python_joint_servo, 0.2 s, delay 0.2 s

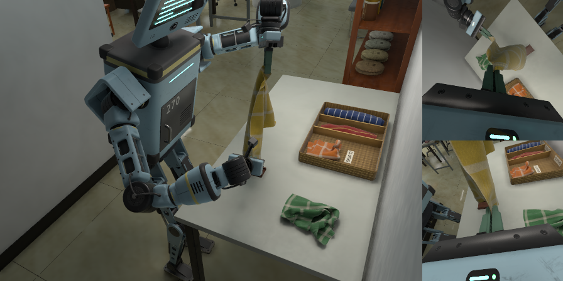R joints 54 38 -34 96 106 -79 -58, 460 -124 1037, -10 86 -50, 99 10 -2, 2. L joints 113 22 -58 91 102 -99 -72, 446 35 1305, 11 -42 -90, -51 75 -41, 2. Torso joints 497. Base. Camera 809 -987 1825, -41 69 -60, 88 46 -7
right.servo_j([0.941, 0.660, -0.600, 1.681, 1.842, -1.382, -1.006])
right.gripper.move(0.002)
left.servo_j([1.972, 0.390, -1.020, 1.587, 1.786, -1.730, -1.264])
left.gripper.move(0.002)
torso.move(0.497)
base.move(0.000, 0.000, 0.000)

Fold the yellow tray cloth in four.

right.servo_j([1.011, 0.800, -0.612, 1.759, 1.826, -1.468, -0.928])
right.gripper.move(0.000)
left.servo_j([1.947, 0.408, -1.054, 1.625, 1.816, -1.667, -1.066])
left.gripper.move(0.000)
